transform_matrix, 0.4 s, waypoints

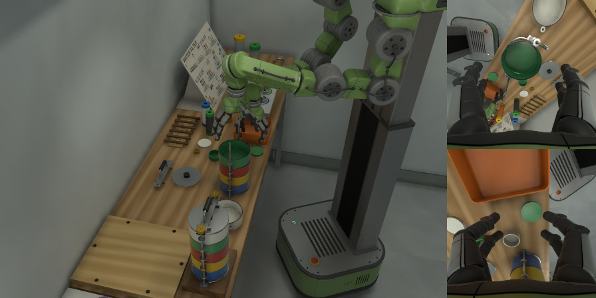R 404 -103 87, -1 -1 -100, -78 62 0, 72, tips 18 -44 147, 18 44 147, -18 44 146, -18 -43 147. L 532 88 273, 1 0 -100, 100 9 1, 126, tips 18 74 147, 18 -74 147, -18 -73 147, -18 74 147. Base. Camera 904 1300 1224, -20 -75 -63, -96 27 -1
right matrix: -0.623 -0.782 -0.005 0.404 -0.782 0.623 -0.009 -0.103 0.010 -0.001 -1.000 0.087; gripper: 0.072; thumb: 0.018 -0.044 0.147; index: 0.018 0.044 0.147; middle: -0.018 0.044 0.146; ring: -0.018 -0.043 0.147
left matrix: -0.089 0.996 0.007 0.532 0.996 0.089 -0.003 0.088 -0.004 0.007 -1.000 0.273; gripper: 0.126; thumb: 0.018 0.074 0.147; index: 0.018 -0.074 0.147; middle: -0.018 -0.073 0.147; ring: -0.018 0.074 0.147
base: 0.000 0.000 0.000

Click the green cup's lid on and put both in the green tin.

right matrix: -0.502 -0.865 0.001 0.384 -0.865 0.502 -0.001 -0.085 0.000 -0.001 -1.000 0.056; thumb: 0.018 -0.043 0.147; middle: -0.018 0.043 0.146
left matrix: -0.089 0.996 0.001 0.533 0.996 0.089 -0.002 0.181 -0.002 0.001 -1.000 0.256; middle: -0.018 -0.074 0.147
